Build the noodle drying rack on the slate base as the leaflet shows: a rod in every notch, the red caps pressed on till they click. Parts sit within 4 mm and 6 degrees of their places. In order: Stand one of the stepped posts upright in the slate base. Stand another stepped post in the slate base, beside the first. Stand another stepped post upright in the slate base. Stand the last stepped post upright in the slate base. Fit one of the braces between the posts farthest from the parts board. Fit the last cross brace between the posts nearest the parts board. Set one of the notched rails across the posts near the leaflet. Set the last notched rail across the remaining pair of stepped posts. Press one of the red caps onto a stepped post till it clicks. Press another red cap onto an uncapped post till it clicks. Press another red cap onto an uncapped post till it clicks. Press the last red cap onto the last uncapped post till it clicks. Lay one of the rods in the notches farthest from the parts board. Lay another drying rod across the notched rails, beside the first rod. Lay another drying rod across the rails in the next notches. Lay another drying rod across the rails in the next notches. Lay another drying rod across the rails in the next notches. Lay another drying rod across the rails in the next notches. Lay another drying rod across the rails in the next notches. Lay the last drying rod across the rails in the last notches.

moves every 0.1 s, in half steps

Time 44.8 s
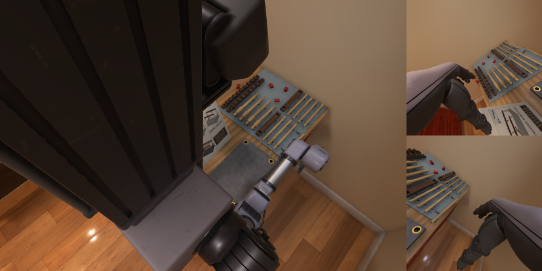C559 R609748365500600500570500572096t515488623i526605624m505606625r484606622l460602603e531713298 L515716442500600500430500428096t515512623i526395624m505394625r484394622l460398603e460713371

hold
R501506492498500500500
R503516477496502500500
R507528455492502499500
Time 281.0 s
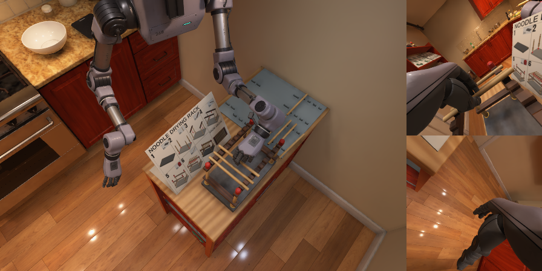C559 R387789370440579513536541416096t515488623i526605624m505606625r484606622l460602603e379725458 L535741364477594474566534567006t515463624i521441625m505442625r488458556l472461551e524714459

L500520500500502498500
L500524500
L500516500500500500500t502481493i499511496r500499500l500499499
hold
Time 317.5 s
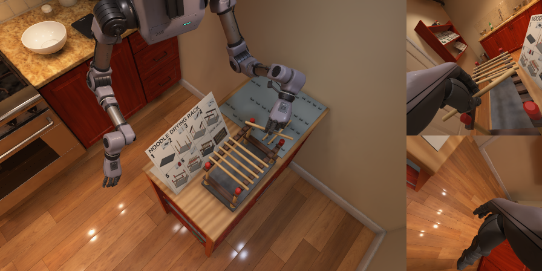C559 R387789371440579513536541416096t515488623i526605624m505606625r484606622l460602603e379725458 L567730393485596475542528586006t515464624i521442625m505442625r488457556l472460550e545723486

L453498463492536501500
L454508465492532501500
L456512467492532499500
L463516472494526499500
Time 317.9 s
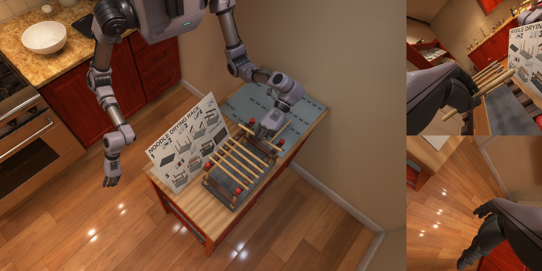C559 R387789371440579513536541416096t515488623i526605624m505606625r484606622l460602603e379725458 L557732385479594474562533571006t515464624i521442625m505442625r488457556l472460550e542720476

L473518479496518500500
L480524486498510500500
L487528489
L493528495
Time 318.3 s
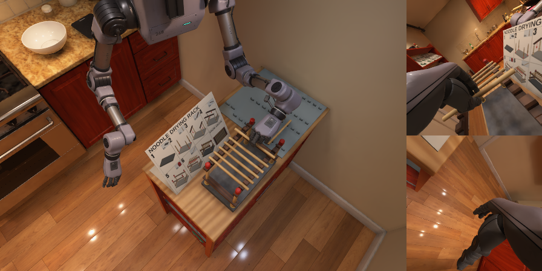C559 R387789370440579513536541416096t515488623i526605624m505606625r484606622l460602603e379725458 L553738382478594474567534567006t515464624i521442625m505442625r488457556l472460550e538719473

L498524500
L500514500
L500506500
hold
hold
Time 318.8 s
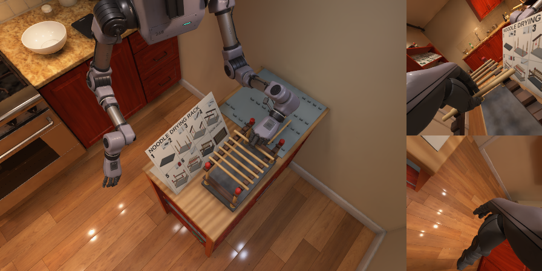C559 R387789370440579513536541416096t515488623i526605624m505606625r484606622l460602603e379725458 L553740382478594474566534567006t515464624i521442625m505442625r488457556l472460550e538720473

L500506500
L498514498500498502500
L498522498
L500524500500500500500
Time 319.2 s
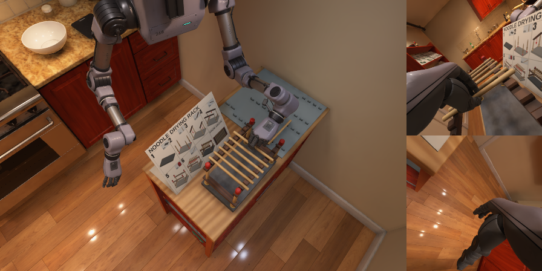C559 R387789370440579513536541416096t515488623i526605624m505606625r484606622l460602603e379725458 L552742382477594474566534567006t515464624i521442625m505442625r488457556l472460550e537720474

L500516500
L500506500
hold
Lt503480492i499512495
hold
Lt502485495i499509497m500507497
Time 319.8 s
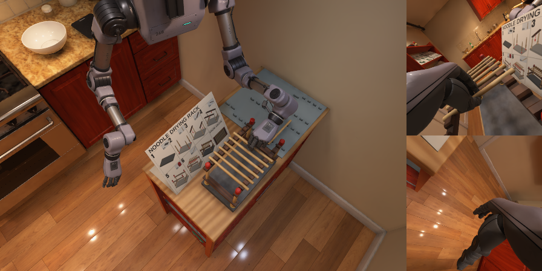C559 R387789370440579513536541416096t515488623i526605624m505606625r484606622l460602603e379725458 L552745382477594474566534567006t515464624i521442625m505442625r488457556l472460550e537720474

Lt501495499i500503499m500503499
Lt500501500i500499500m500499500
hold
Li500499500m500499500
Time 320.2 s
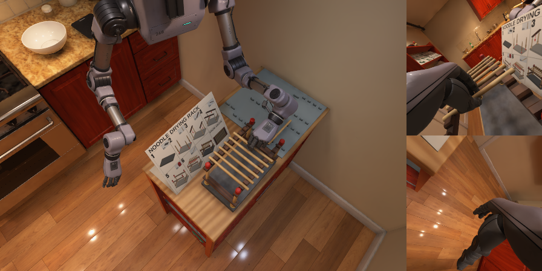C559 R387789370440579513536541416096t515488623i526605624m505606625r484606622l460602603e379725458 L552745382477594474566534567010t515466624i522441626m505441625r488457556l472460550e537720474

Lt500501500i500499500m500499500
Lt500503500i500497500m500497500
Lt500504500i500496500m500496500
Lt500502500m500497500r500500501l500500501
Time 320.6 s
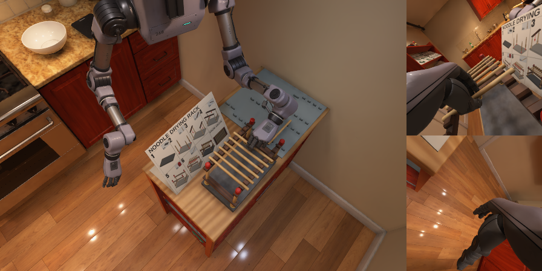C559 R387789370440579513536541416096t515488623i526605624m505606625r484606622l460602603e379725458 L552745382477594474566534567016t515468624i522437626m505438626r488457556l472460550e537720474

Lt500501500i500499500r500501505l500501504
L500496500
L500484500r500501505l500501504
L502472500r500501505l500501505
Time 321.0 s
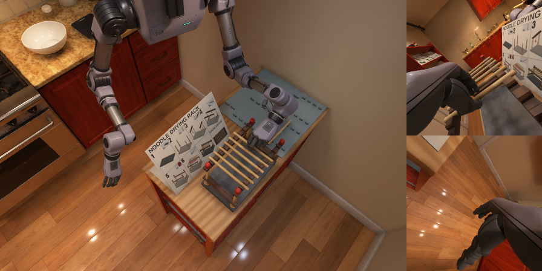C559 R387789371440579513536541416096t515488623i526605624m505606625r484606622l460602603e379725458 L552744382477594474566534567017t515469624i522437626m505437626r488458561l473461554e537720474

L502474502502496500500r500501505
L503484506502488502500r500501504l500501504
L508494513504480502500
L519498522508472499500
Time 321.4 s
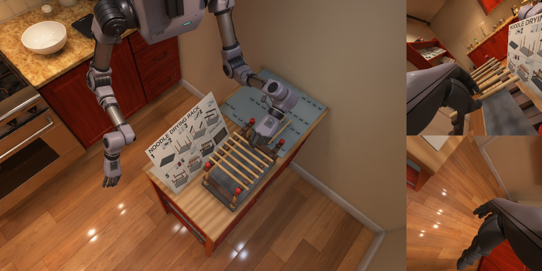C559 R387789371440579513536541416096t515488623i526605624m505606625r484606622l460602603e379725458 L554740384480595475558532575017t515469624i522437626m505437626r489460566l473462559e536722476

L523504528510466501500
L528508531508464501500
L530512535508466501500
L532512537508466501500
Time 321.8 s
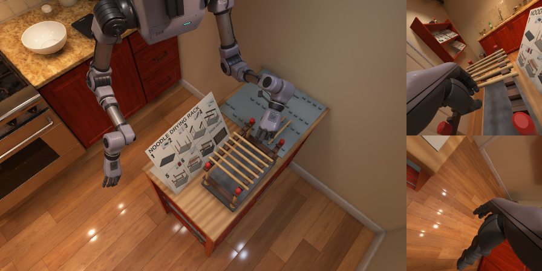C559 R387789370440579513536541416096t515488623i526605624m505606625r484606622l460602603e379725458 L561741391486596477535527590017t515469624i522437626m505437626r489460566l473462560e534726484

L535516538508464501500
L537520540510464501500
L539522540510464501500
L541524542510464499500
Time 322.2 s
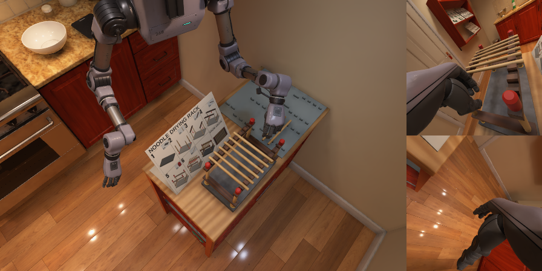C559 R387789370440579513536541416096t515488623i526605624m505606625r484606622l460602603e379725458 L569746400491598480508521597017t515469624i522437626m505437626r489460566l473462560e533729494

L541526540508466499500
L541532540508466501500
L543534541510466499500
L545536541510464499500
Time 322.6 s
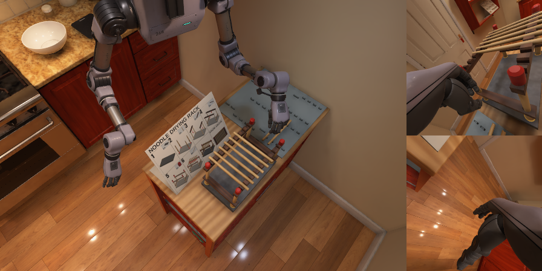C559 R387789370440579513536541416096t515488623i526605624m505606625r484606622l460602603e379725458 L579753409495599485482514597017t515469624i522437626m505437626r489460566l473462560e533730502

L545542541510464499500
L547546541510464499500
L545548539510464499500
L545550539510464499500
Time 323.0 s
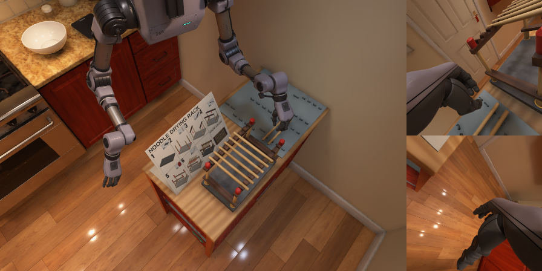C559 R387789370440579513536541416096t515488623i526605624m505606625r484606622l460602603e379725458 L589763418498600491456507590017t515469624i522437626m505437626r489460566l473462560e533731508

L545556539510464499500
L545560537510466499500
L542562533508466499500
L535558528508470499500
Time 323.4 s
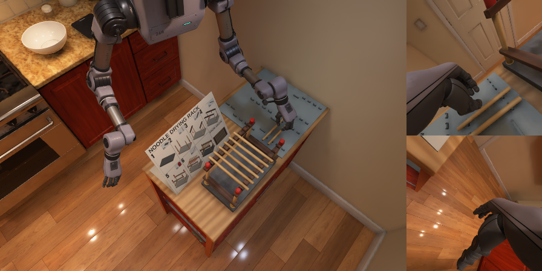C559 R387789370440579513536541416096t515488623i526605624m505606625r484606622l460602603e379725458 L599776427499600498434501576017t515469624i522437626m505437626r489460566l473462560e534731510

L525550521506478499500
L516540512504488500500
L507536505502494500500
L502534502
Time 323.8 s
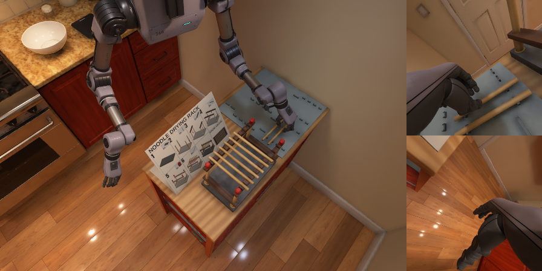C559 R387789371440579513536541416096t515488623i526605624m505606625r484606622l460602603e379725458 L602784429499600500428499570017t515469624i522437626m505437626r489460566l473462560e534731509

L500522500
hold
L500500500
hold
L498502502
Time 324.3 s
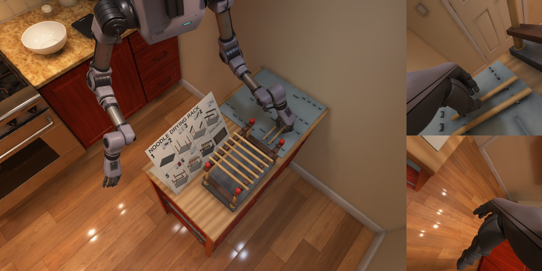C559 R387789370440579513536541416096t515488623i526605624m505606625r484606622l460602603e379725458 L602787429499600500428500570017t515469624i522437626m505437626r489460566l473462560e534731509

L500514502500500498500
L500528500
L498532500
L500528500
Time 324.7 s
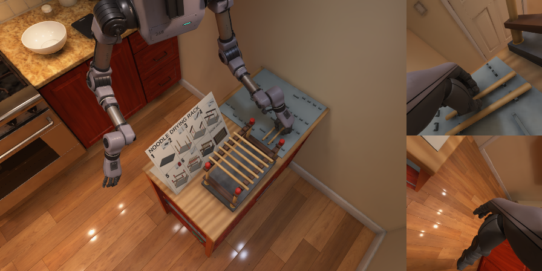C559 R387789370440579513536541416096t515488623i526605624m505606625r484606622l460602603e379725458 L602792429500600500428500570017t515469624i522437626m505437626r489460566l473462560e533731508

L500516500
hold
L500500500
hold
Lt500499500i500502500m500502500
Lt500495500i499506500m500506500
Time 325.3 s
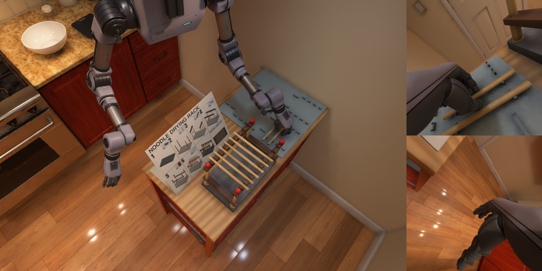C559 R387789370440579513536541416096t515488623i526605624m505606625r484606622l460602603e379725458 L602794429500600500428500570017t515469624i522437626m505437626r489460566l473462560e533731508

hold
Li499506500m500506500
Li500501499m500501499
Lt500493498i500505498m500505498r500500499l500500499
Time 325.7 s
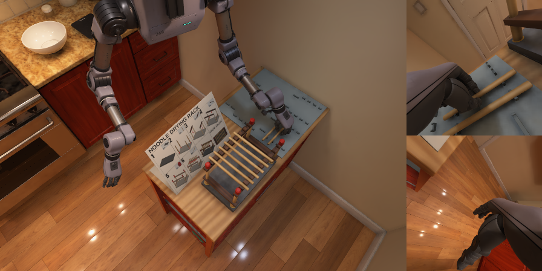C559 R387789370440579513536541416096t515488623i526605624m505606625r484606622l460602603e379725458 L602794429500600500428500570009t515466625i521442626m505441626r489460566l473462560e533731507

Lt501484494i499509496m500508495r500500497l500500497
Lt502479492i499512496m500511495
L498498500i499512496r500500497
L500484500m500511495r500500497l500500498
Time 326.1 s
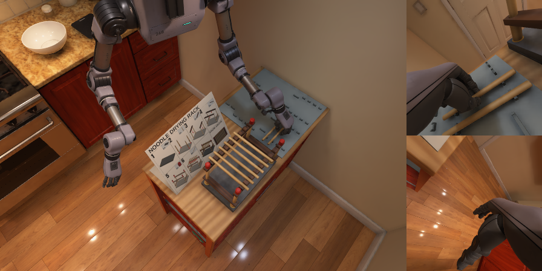C559 R387789370440579513536541416096t515488623i526605624m505606625r484606622l460602603e379725458 L602794429500600500428500570007t515464624i521442625m505442625r489460563l473462557e533731508

L500468500l500500498
L500458500500504500500t503480492r500500497l500500498
L500450498498510500500r500499497l500500498
L497432492496518500500
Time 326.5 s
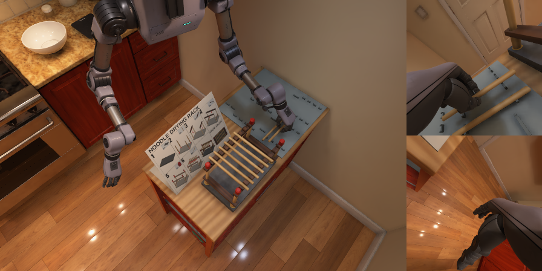C559 R387789370440579513536541416096t515488623i526605624m505606625r484606622l460602603e379725458 L602785429500600499431501572006t515464624i521442626m505443625r489459559l473462555e534731510

L494416487492526501500r500499497l500499498
L492410481490532501500
L489414477490534501500
L484412470488536501500r500499499l500499498
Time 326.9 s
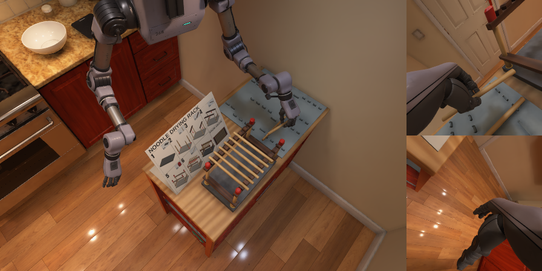C559 R387789371440579513536541416096t515488623i526605624m505606625r484606622l460602603e379725458 L600766425500600492449506586006t515464624i521442626m505443625r488458557l473461553e541729515

L482420466488534501500
L480426464488534501500
L480428462486534502500
L477434460486534502500
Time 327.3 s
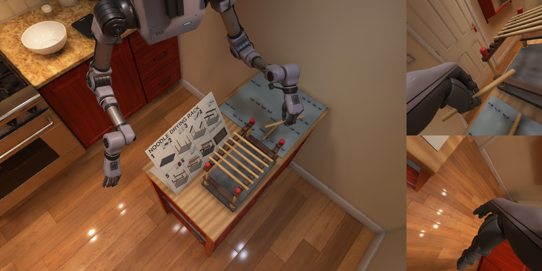C559 R387789370440579513536541416096t515488623i526605624m505606625r484606622l460602603e379725458 L596751418497599485469513594006t515464624i521442626m505443625r488457556l472461551e548726513

L473440459488534501500
L471444455490534501500
L469452455490534499500
L465458456490536499500
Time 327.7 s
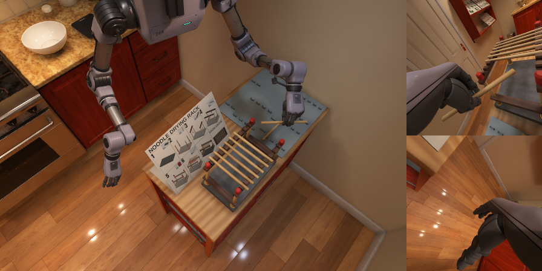C559 R387789370440579513536541416096t515488623i526605624m505606625r484606622l460602603e379725458 L588737407492597477498523597006t515464624i521442626m505443625r488457556l472461551e553724506

L463464458492536499500
L461470458492536497500
L459478462492534497500
L458484465494534499500
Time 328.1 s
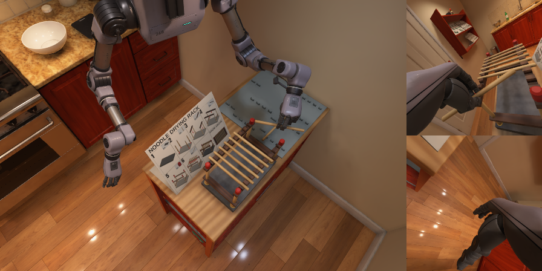C559 R387789370440579513536541416096t515488623i526605624m505606625r484606622l460602603e379725458 L579730398487596474524528593006t515464624i521442626m505443625r488457556l472461551e553722495

L458492465496536498500
L456498467494536497500
L453504473494534497500
L451514479494534499500
